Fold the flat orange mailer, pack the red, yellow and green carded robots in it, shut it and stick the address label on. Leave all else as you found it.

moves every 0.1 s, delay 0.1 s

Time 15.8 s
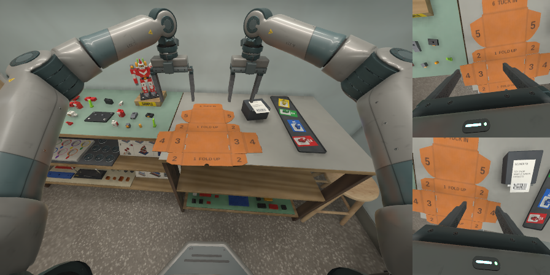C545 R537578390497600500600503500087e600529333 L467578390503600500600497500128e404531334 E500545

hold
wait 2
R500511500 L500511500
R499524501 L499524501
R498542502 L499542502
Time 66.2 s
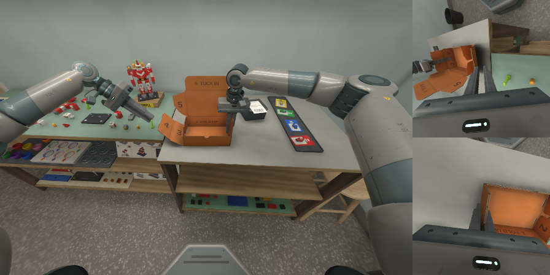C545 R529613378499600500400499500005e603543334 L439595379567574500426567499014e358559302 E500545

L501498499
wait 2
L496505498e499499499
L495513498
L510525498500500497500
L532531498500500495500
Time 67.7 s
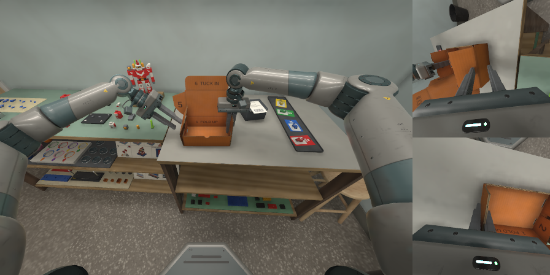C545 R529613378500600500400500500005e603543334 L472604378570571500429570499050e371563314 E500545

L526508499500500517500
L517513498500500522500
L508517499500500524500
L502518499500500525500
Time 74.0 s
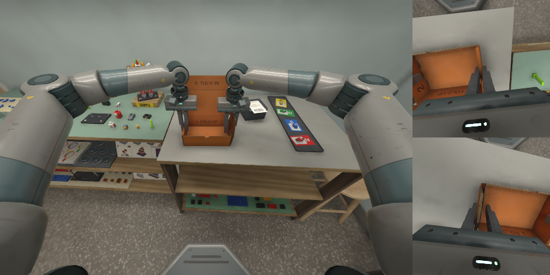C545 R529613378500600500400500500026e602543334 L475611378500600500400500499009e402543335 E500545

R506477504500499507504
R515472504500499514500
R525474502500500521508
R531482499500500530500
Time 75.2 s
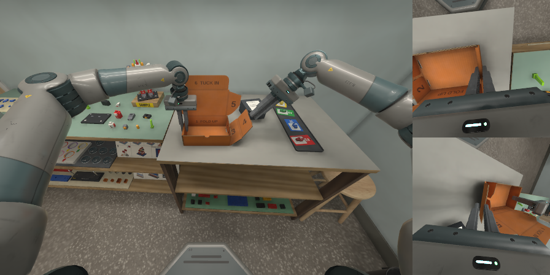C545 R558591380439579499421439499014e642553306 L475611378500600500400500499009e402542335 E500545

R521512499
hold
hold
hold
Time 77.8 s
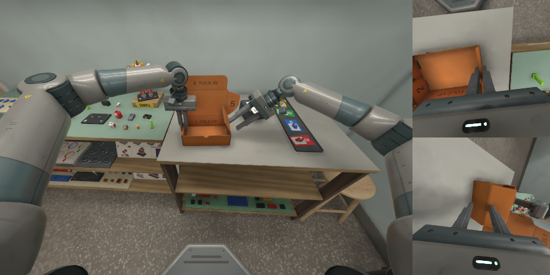C545 R530604379431572500428431500050e632562315 L474612379500600500400500499009e401542334 E500545

R473509498500500482500
R482513498500500478500
R492516499500500476500e468472525
R498517500500500475500e468474525
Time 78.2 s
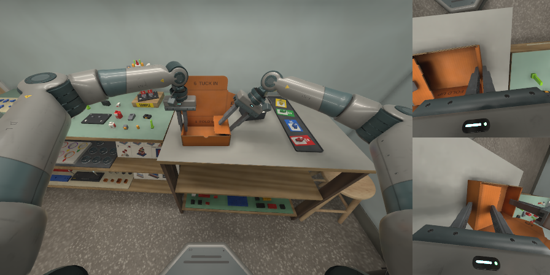C545 R523607379448585500415448500055e622555324 L474611379499600500400499499009e402542334 E500545

R501519500500500475500e464477523
R503518500500500475497e464481521
R504518499500500475500e461483521
R504518499500500475495e459485520
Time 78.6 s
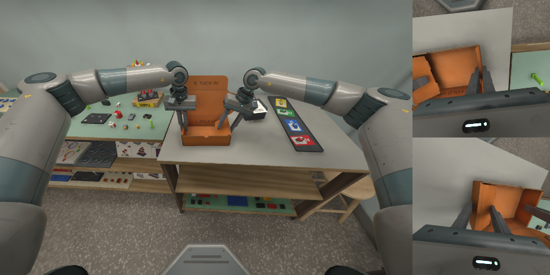C545 R523614379473596500404473500052e611548330 L474612379500600500400500499009e402542334 E500545

R504517499501500476500e458487519
R506514500501500478497e463489515
R514509500501500485500e480493508
R522504499500500492496e499495500
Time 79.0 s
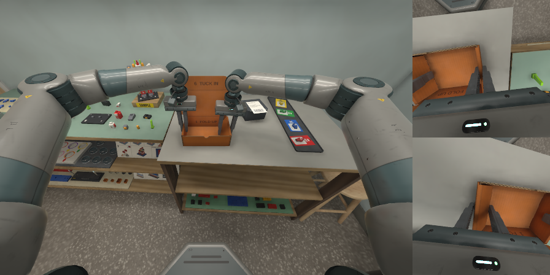C545 R525619379497600500400497500045e600543335 L475612379500600500400500499009e402542334 E500545

R527501499e514499494
R527499499
R526500499500501499497
R522501500
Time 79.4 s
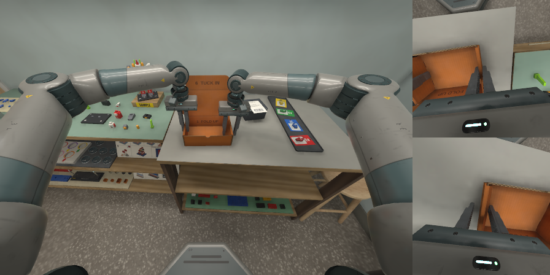C545 R532618379498600500400498500042e605543333 L476611378501600500400501500009e402542335 E500545

hold
R507500500500498497500
R497497500500489495500
R487494501501476492500
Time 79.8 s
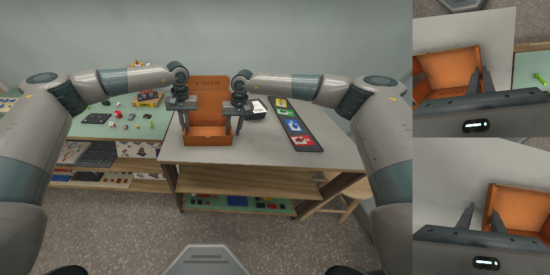C545 R534618379500600500400500497041e605542333 L476611378501600500400501500009e402542335 E500545

R487484503504461486500
R491474505507450480500
R495467506513444475500
R494467505518443473526
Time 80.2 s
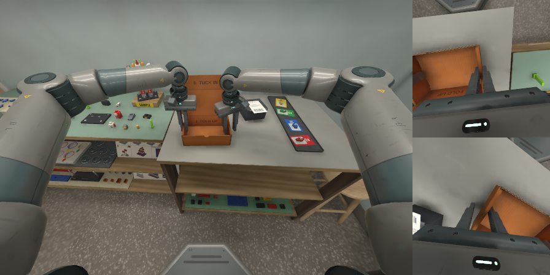C545 R531612381517598512416520450040e596536336 L475611378501600500400501499010e402542334 E500545

R492473502520446477500e489468498 L499500499500500501497
R491481500519451484534 L498500499500500501505
R491492499513459491500
R494501499506467496500
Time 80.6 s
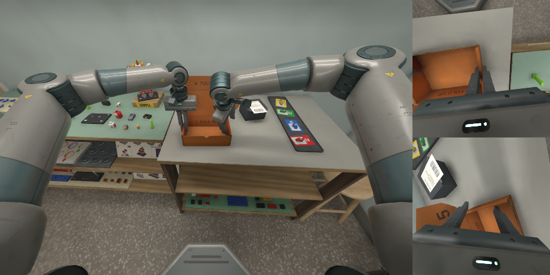C545 R528606382521587544462549421076e595527335 L475612379500600500400500499009e402542334 E500545

R497507499502479499500
R499511499
R501515499 L500499499
R502516499
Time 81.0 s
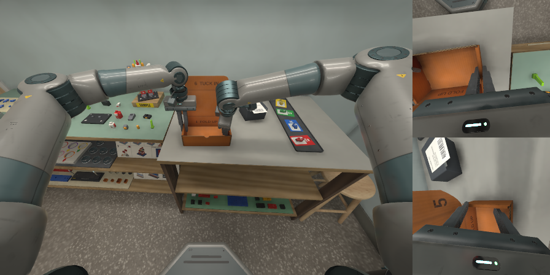C545 R526608382513586549478551417076e599529334 L475612379500600500400500499009e402542334 E500545

R502515499
R502517499
R502517499
hold
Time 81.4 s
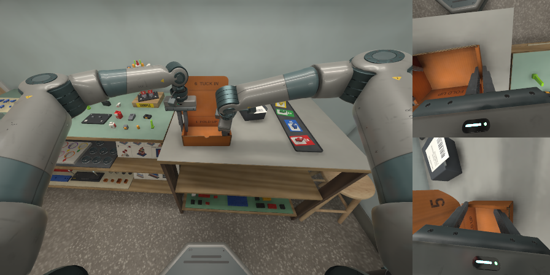C545 R526609383513584552478554419078e598530335 L475612379500600500400500499009e402542335 E500545

hold
hold
R499502498 L500499500500500501521
R496487497492502501500 L500497500
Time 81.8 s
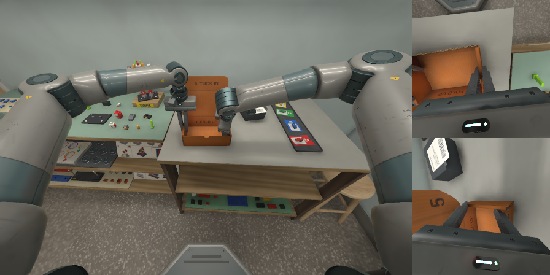C545 R526609383513584553479555419078e598530335 L475612379500600500400500499014e402542335 E500545

R495465492488506503500 L500487500
R497446486485512505500 L499473500
R511449478486525507500 L494455500501496500500
R527468472487537508486 L485447502501490500500
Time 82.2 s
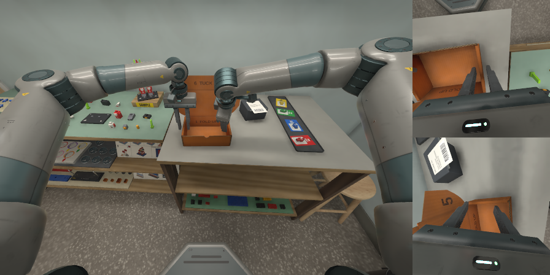C545 R526596378515591539466542416076e598521332 L474605379500600500400500498030e402538334 E500545

R542490472491546507500 L469453505500478500500
R549503475494549507500e525502490 L453466506500467500510
R552510478498550507500e530506488 L443476507500459500500
R553511480500551507500e535507485 L437480506500455500500
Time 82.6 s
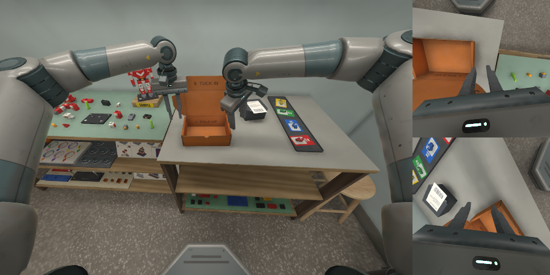C545 R541595370523595521424531443062e605521329 L461592381500600500406500467030e394532329 E500545

R554510481502551507500 L436481506500454500500
R555510482503551507500 L437482506500455500500
R555511483503551507500 L444484506500459500500
R555511484503551508500 L453487505500466500500
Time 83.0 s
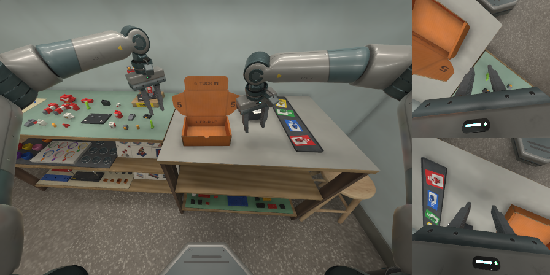C545 R556598365524597511404525489062e616523324 L443587383500600500430500429040e384530324 E500545

R555511484504551508500e545513469 L469492503500478501500
R555510484504551508500e545512465 L484495501500489501500
R555510483504550508500e544513462
R555510484504550508500e543516460
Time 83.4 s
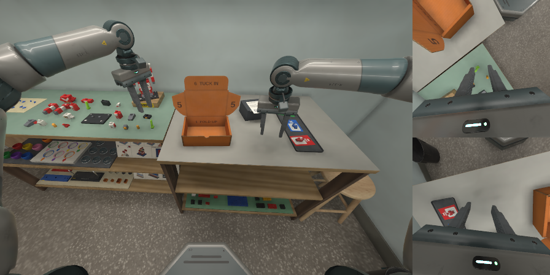C545 R577602360517598502415514552062e635528310 L433584384500600500450500413040e379529319 E500545

R555511484504550508500e542517457
R555510483503551507500e539517456
R555510483503551507500e537516453
R553510484503550507500e534516452
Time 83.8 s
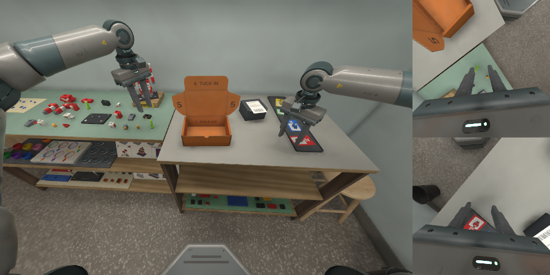C545 R595606355508600498457505590062e649533295 L433584384500600500450500413040e378529319 E500545

R548509486504545507500
R541507487503537506500
R526504491502524503500
R513502495
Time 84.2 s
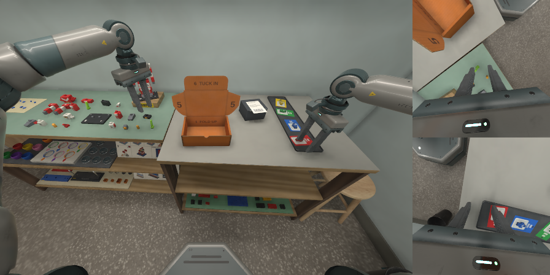C545 R608609351500600500498500600062e656537283 L433584384500600500450500413040e378529320 E500545

R503500498500504500500 L499500499
hold
hold
hold
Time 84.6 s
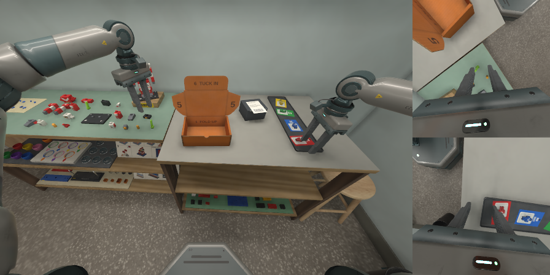C545 R610609351500600500505500600062e658539280 L433584384500600500450500413040e379529320 E500545

hold
B500499501
B501490508
B504475520
B507460532
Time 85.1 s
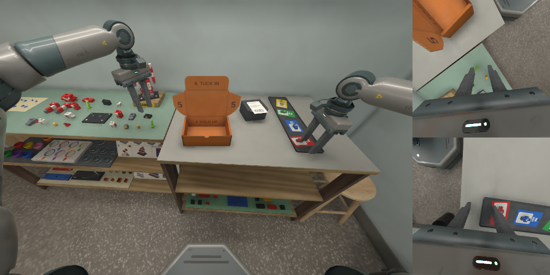C545 R611608351500600500505500600062e660539280 L433584385500600500450500413040e380529320 E500545

B508452538
B507453537
R500499499 B506462531
B504479519
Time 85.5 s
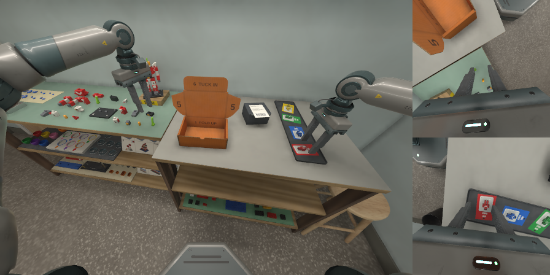C545 R610610351500600500505500600062e656539278 L432584384499600500450499414040e376529321 E500545

hold
hold
hold
hold
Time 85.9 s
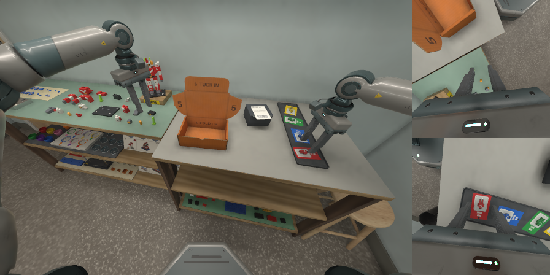C545 R610609351500600500505500600062e659538280 L432584384500600500450500413040e379529319 E500545

hold
hold
hold
hold
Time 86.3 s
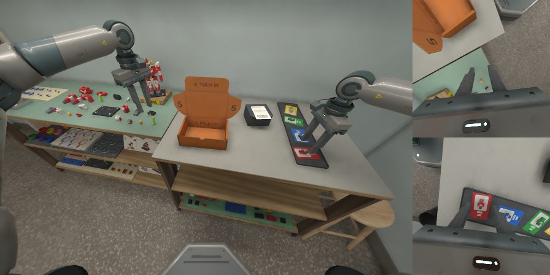C545 R610609351500600500505500600062e658539280 L433584384500600500450500413040e378529319 E500545

R501508499
R503517498
R503524498
R502523499
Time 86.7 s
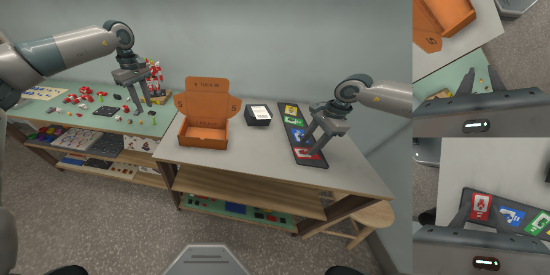C545 R611612351500600500505500600062e658539280 L433584384500600500450500413040e379529320 E500545

R500518499
R500513499
hold
hold
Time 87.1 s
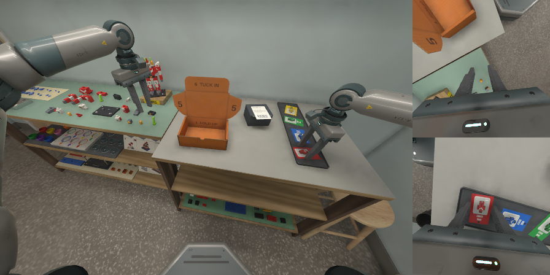C545 R611619350500600500505500600062e659542280 L433584384500600500450500413040e378529319 E500545

R499500499
R499499499501500500497
hold
hold
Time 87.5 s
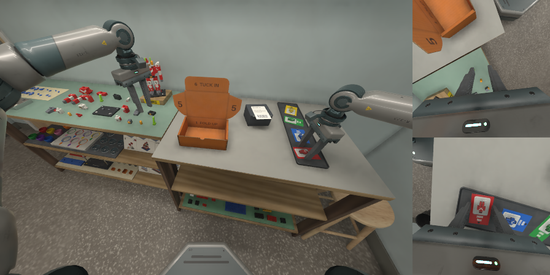C545 R611619350500600500505500600059e659542280 L433584384500600500450500413040e378529320 E500545

R499499500500500500497
hold
R499499499500500500497
hold
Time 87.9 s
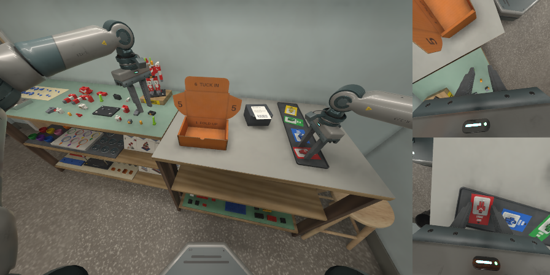C545 R611619351500600500505500600053e659542280 L433584384500600500450500413040e378529320 E500545

R500499499500500500497
hold
R499499499500500500497
R499499499
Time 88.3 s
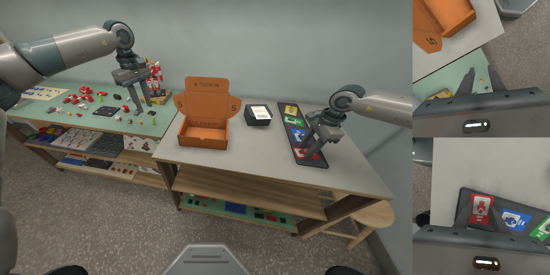C545 R611619351500600500505500600047e659542280 L433584384500600500450500413040e378529320 E500545

R499499499500500500497
hold
R500499499500500500497
hold
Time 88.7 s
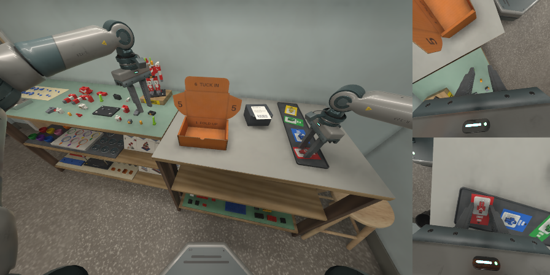C545 R611619351500600500505500600042e659542280 L433584384500600500450500413040e378529320 E500545

R500498499500500499497
hold
hold
R499499499
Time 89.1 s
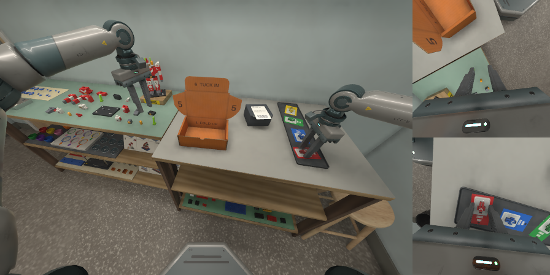C545 R611619350500600500505500600041e659542280 L433584384500600500450500413040e378529320 E500545

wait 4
R500499499
hold
hold
R500484499
R496470500500499500500
R478459504500493500500e492484514
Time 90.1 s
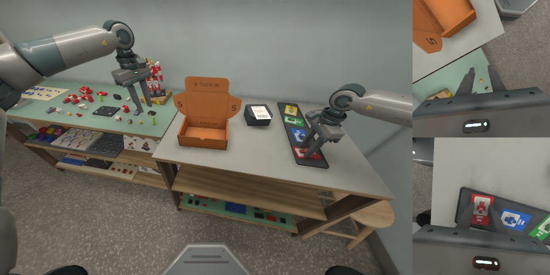C545 R611616350500600500505500600041e659541280 L433584384500600500450500413040e378529319 E500545

R457458508500486500500e483478529
R437466512500479500500e474477543
R426475514500476500500e466479552
R421482514500474500500e460482556
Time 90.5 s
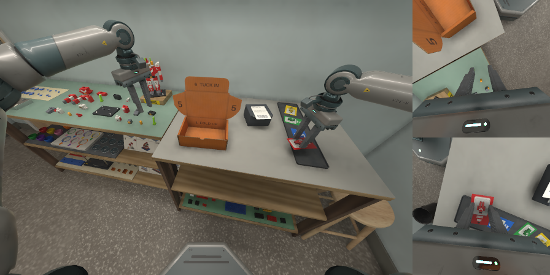C545 R595604354500600500485500599041e652534291 L433584384500600500450500413040e379529320 E500545

R419485514500473500500e456484556
R419486514500473500500e450484556
R419486514500473501500
R419486515500473501500
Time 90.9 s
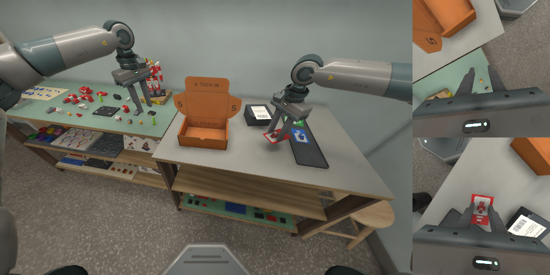C545 R568600359501600500456500590041e636529309 L433584384500600500450500413040e379529319 E500545

R418486515500473501500
R418488515500472500500e435490546
R418490514500472500500e433492542
R419495514500473501500e432496538
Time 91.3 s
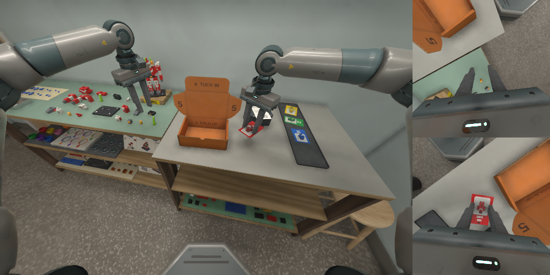C545 R544596364501600500433501574041e621526321 L433584384500600500450500413040e379529319 E500545

R419499514501473501500
R419503515501473501500
R419505515501473501500
R419506515501473501500
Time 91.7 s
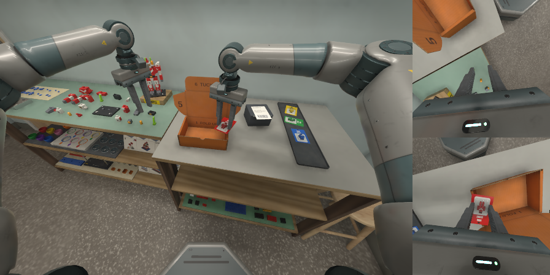C545 R514596369501600500411501546041e592526335 L433584384500600500450500413040e379529319 E500545

R420506515501473500500
R428505513501476500500
R440504510501480500500e438508507
R462502507501487501500e460504503
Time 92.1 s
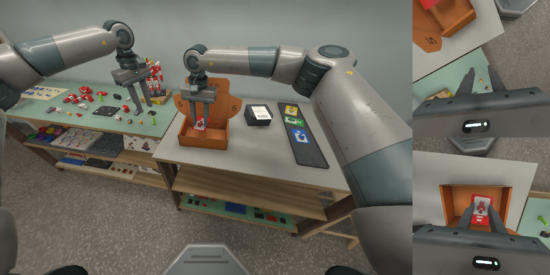C545 R490598374501600499402501519041e568529340 L433584384500600500450500413040e379529319 E500545

hold
R496499501
hold
hold
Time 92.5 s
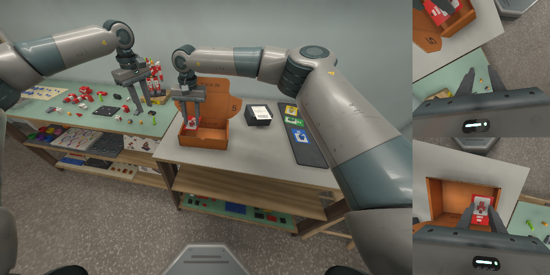C545 R485599375500600500401500513041e563529341 L433584384500600500450500413040e379529319 E500545

hold
hold
hold
R503499500
hold
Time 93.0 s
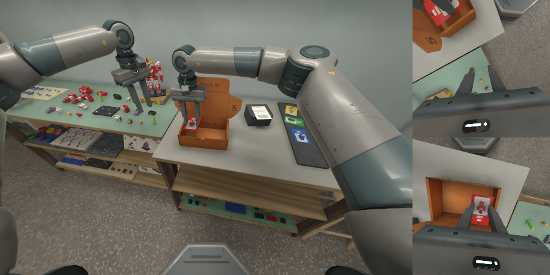C545 R485599375500600500401500513041e563529341 L433584384500600500450500413040e379529319 E500545

hold
hold
hold
R500509499
R499521498500499500500
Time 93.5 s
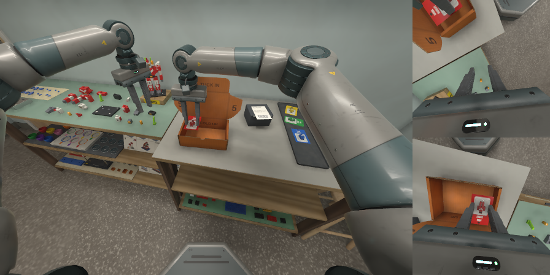C545 R485599375500600500401500514041e563529341 L433584384500600500450500413040e379529319 E500545

R499535498
R499543498
R500541499
R501535499
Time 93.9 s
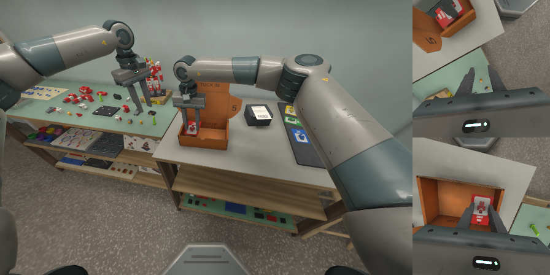C545 R485608375500600500401500513041e563534342 L433584384500600500450500413040e379529319 E500545

R501524499
R501516499
R501508499
R501504499500500500506
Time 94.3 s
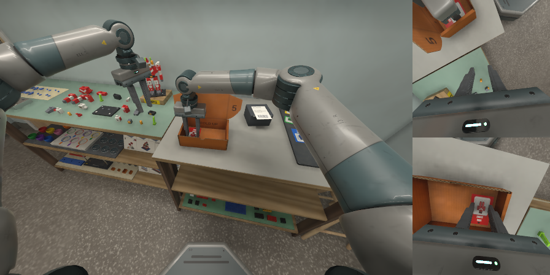C545 R485618375500600500401500513041e563541342 L433584384500600500450500413040e379529319 E500545

R502502499
hold
R502500499
hold
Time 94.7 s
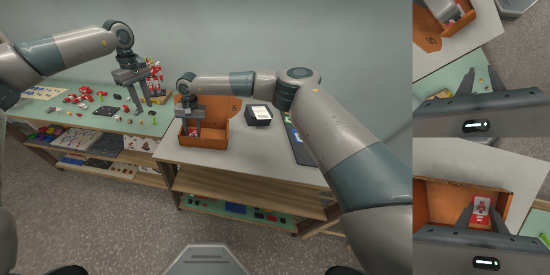C545 R485620375500600500401500513047e563541342 L433584384500600500450500413040e379529319 E500545

hold
R501484499
R502468499
R504446498
R511436497501501500500
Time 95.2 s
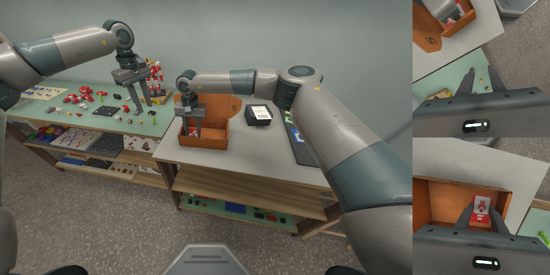C545 R485614375500600500401500513047e564537342 L433584384500600500450500413040e379529319 E500545

R531442495502502500500
R553458492503503499500e551472490
R571476490504504499500e568481487
R580487488505505499515e574487483
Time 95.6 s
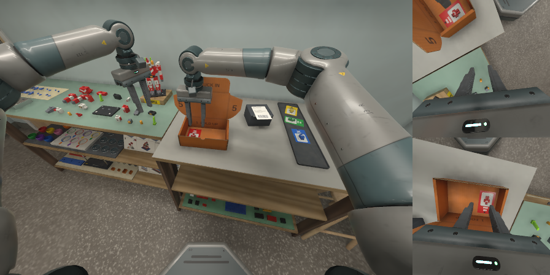C545 R493598374501600502401500514047e572528340 L433584384500600500450500413040e379529319 E500545

R582492488505505499500e576493479
R582494488505505499500e574496475
R582494488504505499500e572499471
R582495490504505499500e568501468
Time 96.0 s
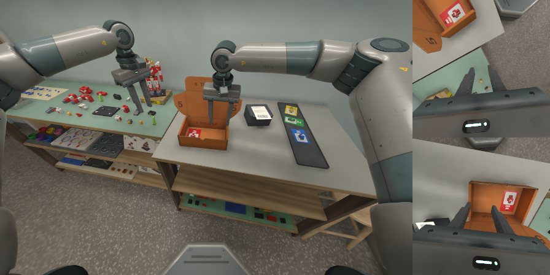C545 R522594370502600509402500520062e603524331 L433584384500600500450500413040e379529319 E500545

R581495501504505498500
R578496513504505498500
R574498528505505498500
R570499538505505498500
